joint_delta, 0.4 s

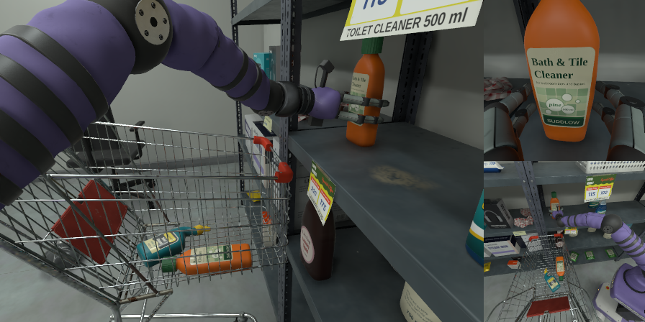R joints -5 53 -2 66 74 -42 33, 879 -109 1055, 78 -60 -18, -61 -79 0, 94, tips 18 -55 147, 18 55 147, -18 55 146, -18 -55 147. Torso joints 485. Camera 187 -272 1204, 73 56 -39, 60 -80 -4

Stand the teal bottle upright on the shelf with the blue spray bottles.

R481465500566490481522503t500498500i500502499m500502500r500498499
